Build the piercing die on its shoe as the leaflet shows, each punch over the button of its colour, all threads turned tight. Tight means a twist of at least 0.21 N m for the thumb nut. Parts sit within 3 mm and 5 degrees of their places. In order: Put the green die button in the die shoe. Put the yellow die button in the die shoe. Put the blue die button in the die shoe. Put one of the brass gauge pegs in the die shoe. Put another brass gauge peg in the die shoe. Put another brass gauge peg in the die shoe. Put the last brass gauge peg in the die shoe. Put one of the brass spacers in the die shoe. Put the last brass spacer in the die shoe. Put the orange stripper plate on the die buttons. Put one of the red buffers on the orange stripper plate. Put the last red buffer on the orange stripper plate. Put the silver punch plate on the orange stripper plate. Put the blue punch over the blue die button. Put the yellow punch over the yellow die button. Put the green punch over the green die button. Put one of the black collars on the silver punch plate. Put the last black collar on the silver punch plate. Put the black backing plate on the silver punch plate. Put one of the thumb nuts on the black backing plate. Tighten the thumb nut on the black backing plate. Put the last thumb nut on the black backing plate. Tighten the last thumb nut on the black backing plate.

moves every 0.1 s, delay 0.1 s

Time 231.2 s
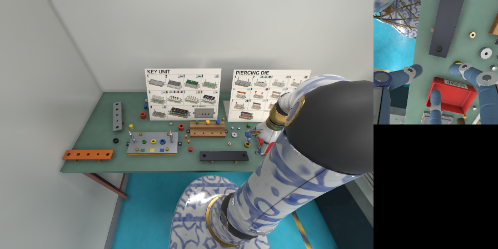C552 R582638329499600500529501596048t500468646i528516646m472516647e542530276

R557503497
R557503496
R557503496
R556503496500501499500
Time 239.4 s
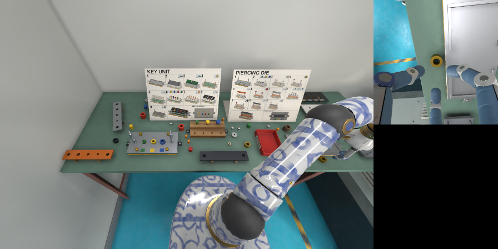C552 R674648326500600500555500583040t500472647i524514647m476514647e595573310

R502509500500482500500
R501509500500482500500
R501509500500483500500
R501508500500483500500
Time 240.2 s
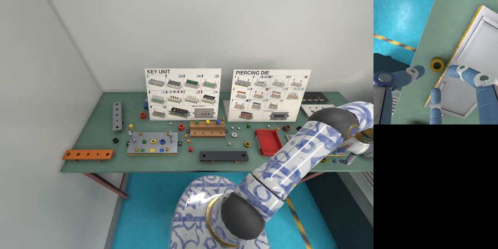C552 R675656326500600500508500600041t500472647i525514647m476514647e597575308

R500510500
R500511500
R500507500
hold
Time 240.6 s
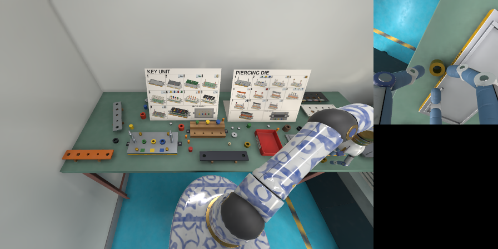C552 R675660326500600500501500600041t500472647i525514647m476514647e598576308

hold
R499505501e499504504
R498510501t500501500i499500500m501499500
R498513501
R499512501
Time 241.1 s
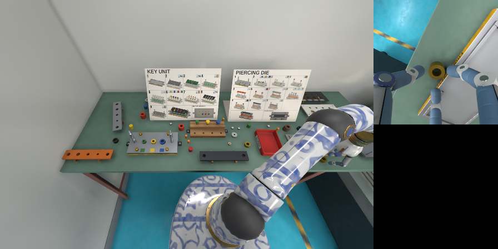C552 R674662326500600500501500600040t500472647i524514647m476514647e598577309

R500510500
R500506500
R500503500
hold
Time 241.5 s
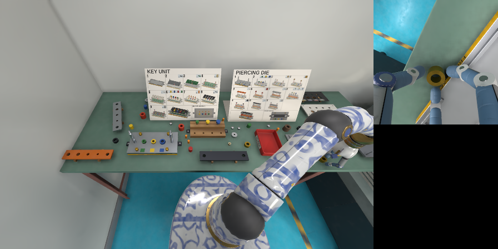C552 R674666326500600500501500600039t500473647i524514646m477513647e598579310

R500500500t500503500i498499500m503499500
Rt500505500i496498500m505498500
Rt500505500m505497500
Rt500505500i496498500m504497500
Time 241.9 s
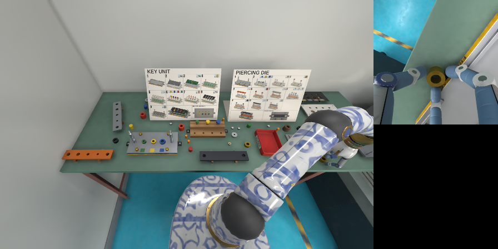C552 R674666326500600500501500600034t500475647i522513646m479513647e598579310

Rt500505500i496498500m504497500
Rt500503500i499499500m505497500
Rt500501499i499499499m502499499
Rt500509495i488493494m512493493
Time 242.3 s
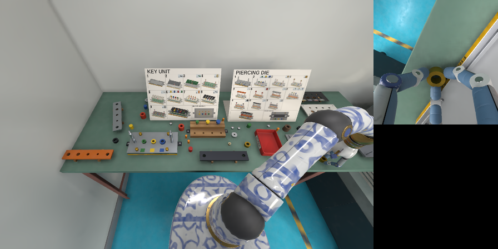C552 R674666326500600500501500600026t500479647i519512647m483510647e598579310

Rt500517492i478487488m520488487
Ri480488489
hold
Rm517489490
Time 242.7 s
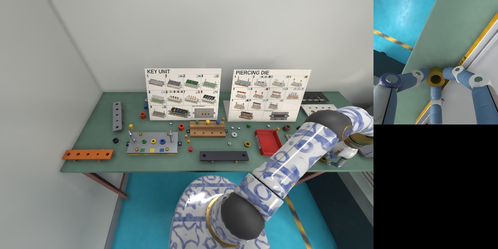C552 R674666326500600500501500600023t500480646i518511646m485509646e598579310

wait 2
R500495500
R500489500
R500477500
R497466500
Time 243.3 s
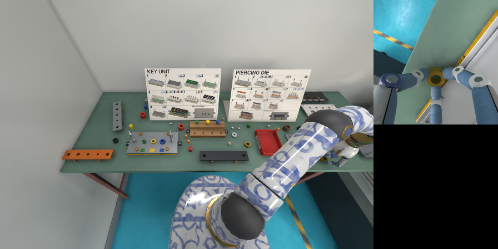C552 R674664326501600500501500600023t500480646i518511646m485509646e598578310

R481463502t500518491i479487487m520487487
R463469504500501501500t500520490i477485485m522485485
R451478506t500522488i474484483m524484483e458461506
R446486507500502501500e455464505
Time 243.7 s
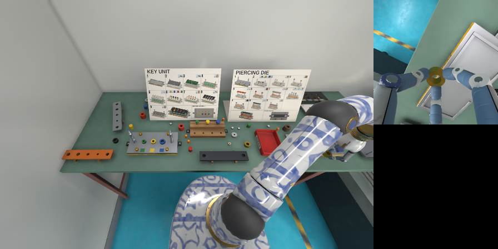C552 R667651327501600500501500600022t500480646i517511646m485509646e590567309

R443490507e454466501
R443491506m524484483
R442492506499501500500
R443493507499502500500
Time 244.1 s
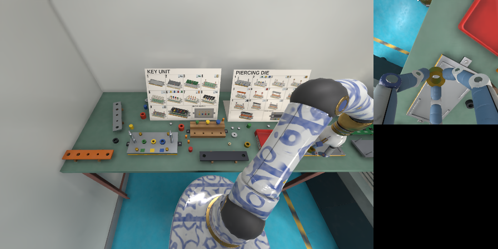C552 R644646330500600501503499600022t500481646i517511646m485509646e571552310

R442492507500502501500
R443492507500502501500
R443492506
R443493507499501501500e467484479
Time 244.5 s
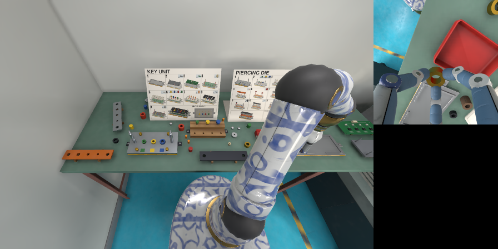C552 R621643333501600501506499600022t500481646i517511646m485509646e555542303

R443492507499502501500
R442492507
R444492506
R444492506500501501500
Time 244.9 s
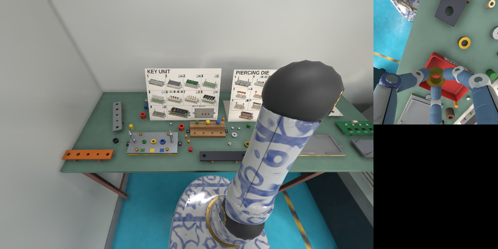C552 R597640336501600500508500600022t500481646i517511646m485509646e543535292

R444492507500502501500i476483483m523483483
R444492507
R443492507499502500500
R444492507
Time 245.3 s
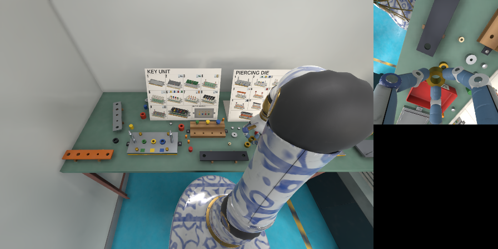C552 R574637339501600500510500600022t500481646i517510646m485509646e539531279

R444492507500502501500
R444492507
R444492507500501501500
R443492507500501501500
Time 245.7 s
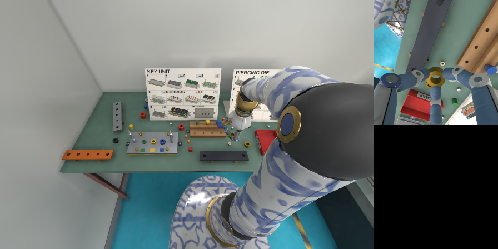C552 R550633342501600500512500599022t500481646i517510646m485509646e539530272

R443492508500502501500
R444492507
R443492507500501501500
R443492507501501501500
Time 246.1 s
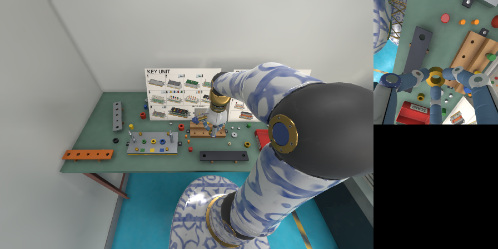C552 R527630344501600500514500599022t500481646i517510646m485509646e535530273

R444492507501502500500
R444492508500502501500
R443494508
R444496507500501501500e471507513
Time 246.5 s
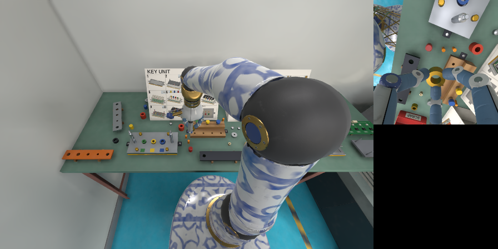C552 R503627347501600500517500599022t500481646i517510646m485509646e528531277

R452503506
R463509505501501501500
R480514503
R492515501m522482484
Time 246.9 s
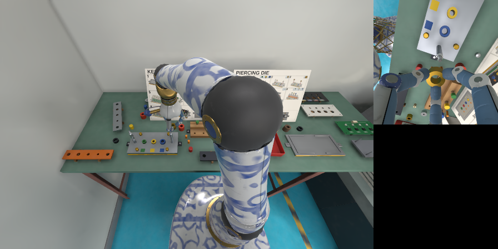C552 R483628350501600500518500598022t500481646i517510646m485509646e517535283

R499510500
R501503500500500500500
R501500500
hold
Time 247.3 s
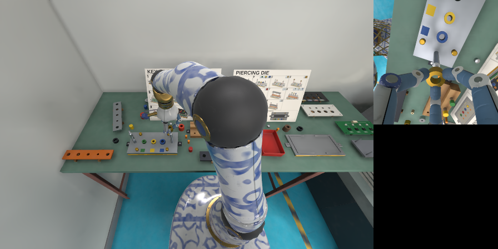C552 R481632350500600500518500598022t500480646i517510645m485508646e515536284

hold
R500504501499500501500
R499509501499500502500
R499513501
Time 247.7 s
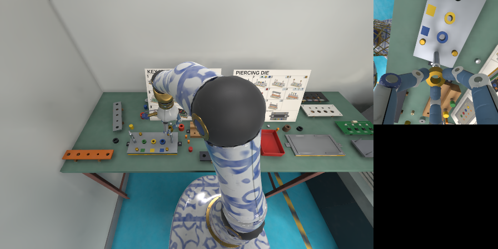C552 R481633350499600499518501598022t500480646i517510645m485508646e514536285

R500514500i477483484
R500512500t500520490i480484487m520484487
R500511500t500516492i484487490m515487490
R500515500
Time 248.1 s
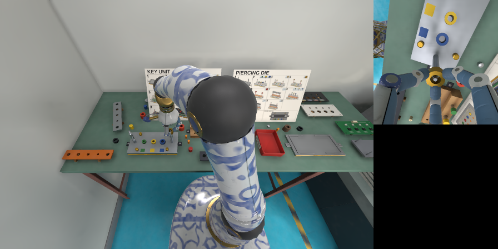C552 R480639350499600499518501598022t500480646i517510646m485508646e513537287

R500520500
R500522500t500517492i484487491
R500522500t500518491i483486489m517486489
R500522499t500517492i484487491m515487491
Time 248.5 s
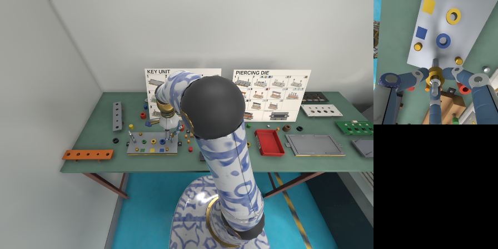C552 R480647350499600499518501598023t500480646i517510646m484508646e510539289

R500523499
R500522500t500518491i483486489m516486489
R500521500t500521490i480485487m519485487
R500516500t500523488i478483485m522484485
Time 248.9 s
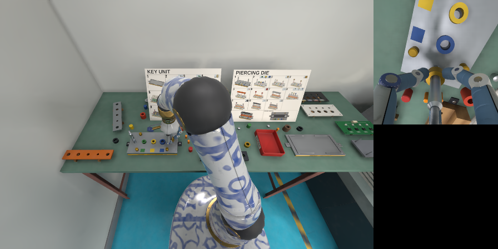C552 R480657350499600499518501598023t500480646i517510646m484508646e507542293

R500511499t500521489i479484486m520484486
Rt500519491i482486489m517486489
R500501500t500517492i485487491m515487491
Rt500519490i482485488m518486488
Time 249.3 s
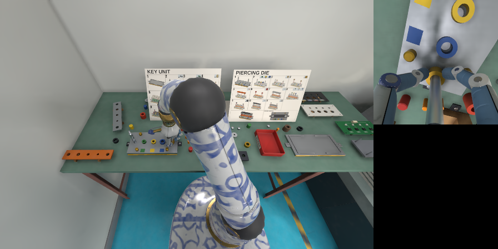C552 R481661350499600499518501598023t500480646i517510646m484508646e505543295

Rt500518491i484487490m515487490
Rt500513494i488490493m511490493
Rt500505498i496496498m504496498
Rt500499500i501500500m499500500
Rt500499500i501501500m499501500
Rt500499500i501501500m499501500
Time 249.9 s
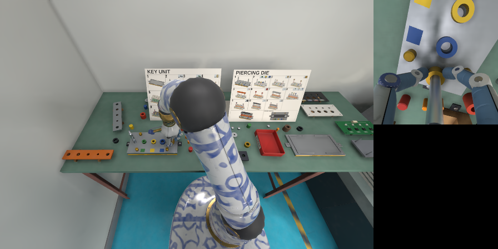C552 R481661350499600499518501598026t500478647i519511646m483509646e505543295

Rt500498500i502501500m498501500
Rt500494500i505502500m494503500
Rt500493500i506503500m492505500
R500500500t500495500
hold
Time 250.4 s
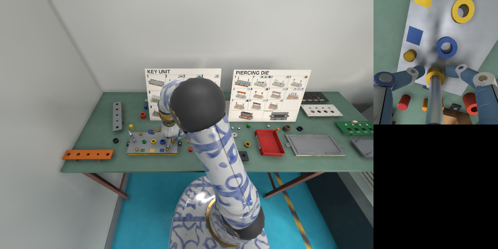C552 R481661350499600499518501598040t500471647i524513646m476513646e505543295

R500499500i501501500
R500492500
R500483500
R500471500
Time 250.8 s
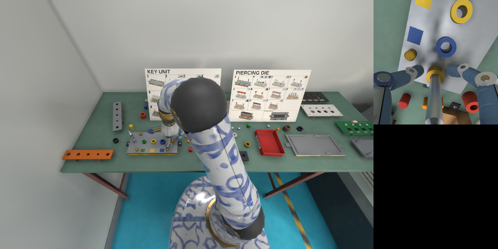C552 R480659350499600499518501598043t500470647i526514646m474515647e506543295

R501461500
R501453500
R502450500t500498500i502501500m498501500
R514456500
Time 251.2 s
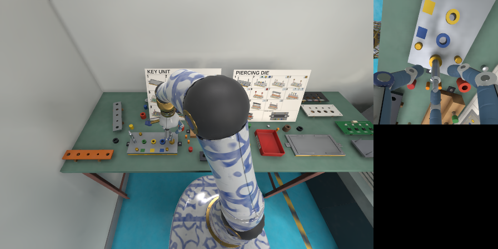C552 R481642350498600499518501598044t500470647i526515646m474515647e511538289

R530467500
R544484500
R551498499
R554505499499499499500
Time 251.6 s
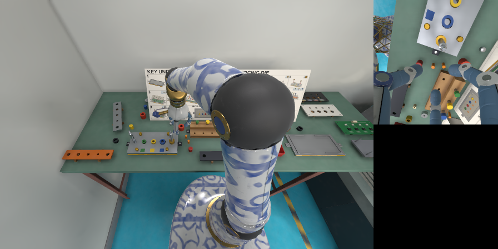C552 R494631350498600499518501598048t500468647i527516646m472516647e521534283

R555507499
R555508499
R555508499
R554507499500499499500
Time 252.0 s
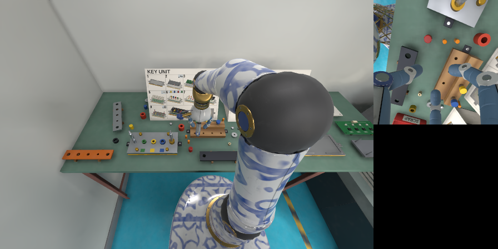C552 R517634350499600499517501599048t500468647i527516646m472516647e529532280

R554507499
R555507499
R554508499500499500500
R554508499e502503511
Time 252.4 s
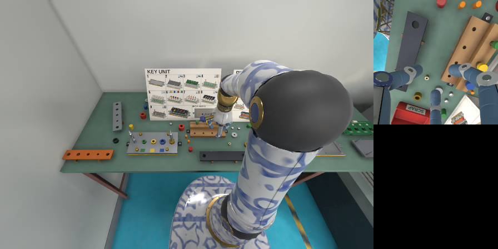C552 R540637349499600499516501599048t500468647i527516646m472516647e533531281

R555508500
R554507500
R555507500
R555507499500499499500
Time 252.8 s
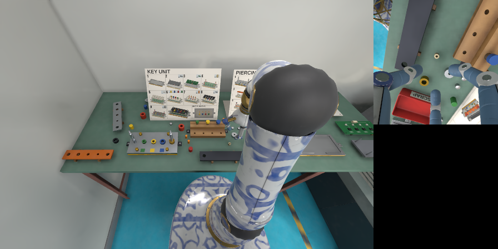C552 R563640349498600499515501599048t500468647i527516646m472516647e535533286

R554507499
R555508500
R555508500
R554508499501499499500
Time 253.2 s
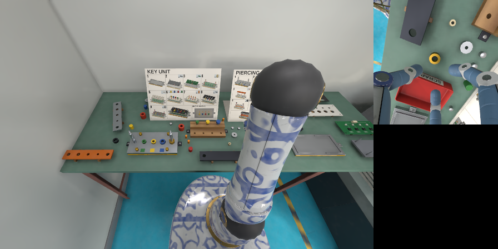C552 R586643349499600499514501599048t500468647i527516646m472516647e540537297

R554507499
R555507499
R555508500
R554508500500499499500
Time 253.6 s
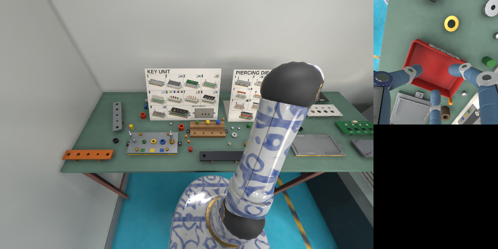C552 R609646348499600499513501599048t500468647i527516646m472516647e550543306

R555507499e531523519
R555507499
R553507500
R547507500501499499500
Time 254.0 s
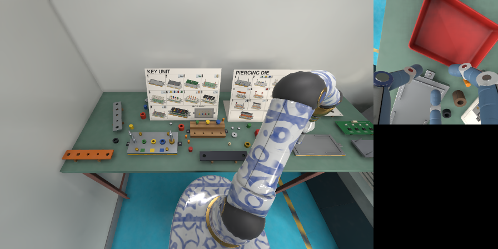C552 R632649348499600499512501599048t500468647i527516646m472516647e564552314

R540506500
R529503500
R520502500
R510501500
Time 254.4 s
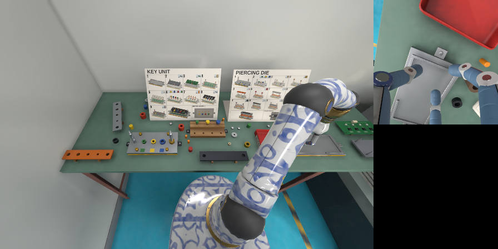C552 R647652348499600499511501599048t500468647i527516646m472516647e576561316

hold
hold
hold
B500502500
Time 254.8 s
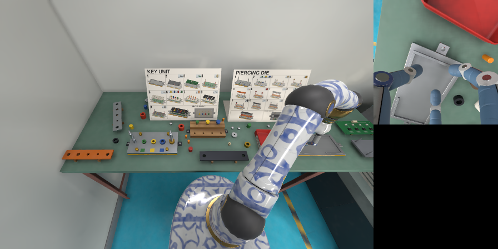C552 R648652348500600500511500599048t500468647i527516646m472516647e578563316

B500509500
B500520500
B500531500
B500539500
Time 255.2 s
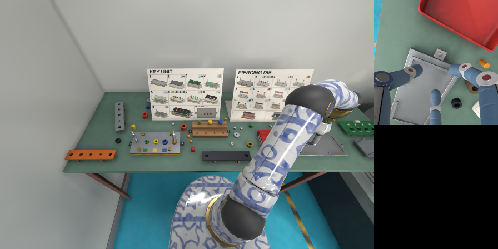C552 R648652348500600500511500599048t500468647i527516646m472516647e579563316

B500546500
B500552500
B500557500
B500559500
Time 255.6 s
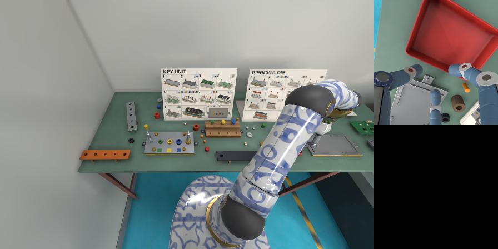C552 R648652348500600500511500599048t500468647i527516646m472516647e581563316

B500558500
B500556500
B500551500
B500545500
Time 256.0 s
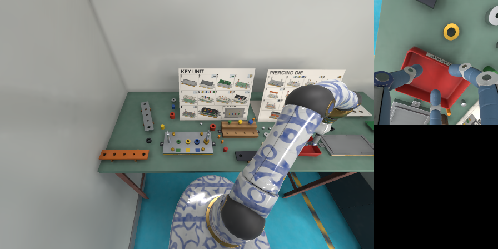C552 R648652348500600500511500599048t500468647i527516646m472516647e581563316

B500538500
B500528500
B500518500
B500508500
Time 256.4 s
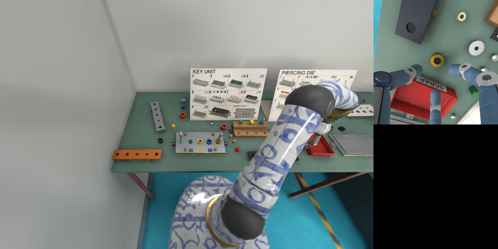C552 R649652348500600500511500599048t500468647i527516646m472516647e579563316

hold
hold
hold
hold
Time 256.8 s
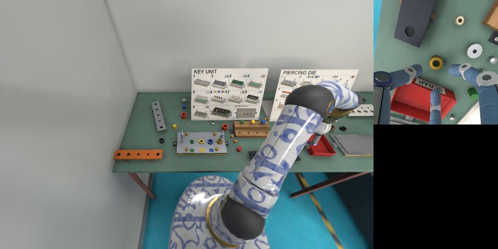C552 R648652348500600500511500599048t500468647i527516646m472516647e578563316

R499504500
R499509500
R499516500
R499519499
R499517499
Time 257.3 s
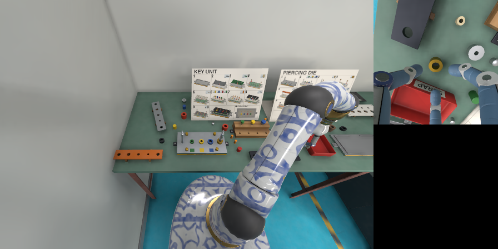C552 R648655348500600500511500599048t500468647i527516646m472516647e579564317

R500512500
R500506500
R500502500
hold
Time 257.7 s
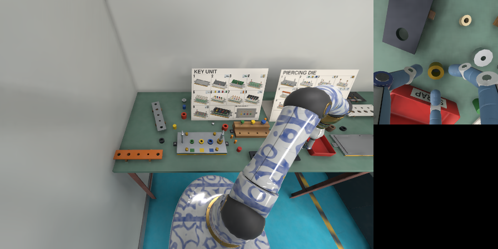C552 R648661348500600500512500599048t500468647i527516646m472516647e580566318

hold
R501504501
R501508501t500503500i498499500m503499500
R501511501t500503499i497498499m504498499
R500510500t500510497i488493496m513493496
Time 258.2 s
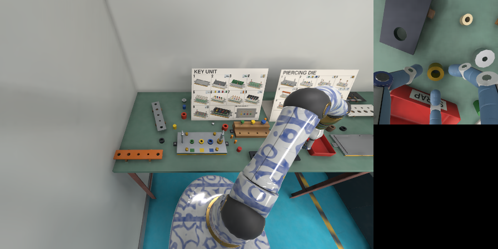C552 R648663348500600500512500599047t500469647i527515646m473516647e580567318

R500508500t500502500i498499500m502499500
R500505500t500506499i493496498m507496498
R500503500t500497502i504502502m496502502
Ri503502502
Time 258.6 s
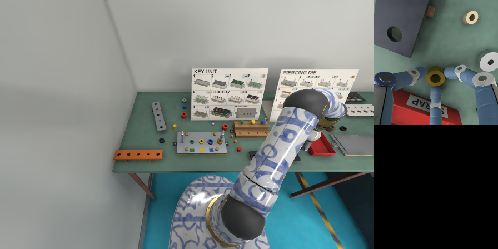C552 R648666348500600500512500599032t500475645i521512645m480512645e581568319

hold
Rt500502500i499500501m501499501
Rt500505500i496498500m504498500
Rt500505500i495497500
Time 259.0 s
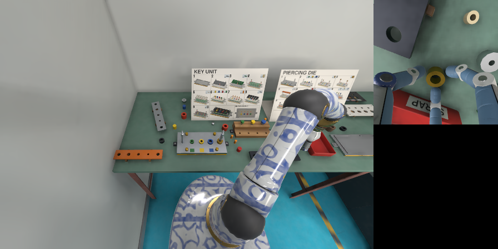C552 R648667348500600500512500599037t500473647i523513647m477513647e581568319

Rt500505500i495497500m505497500
Rt500505500i496497500m504498500
Rt500501500i498499500m504498500
Rt500505498i494496497m505497497
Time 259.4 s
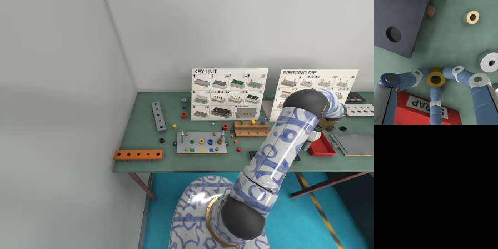C552 R648667348500600500512500599026t500479647i518511647m482510647e581568319

Rt500513494i483490491m516491491
Rt500521489i474485483m524486484
Rt500522488i472484481m526485483
R500499500
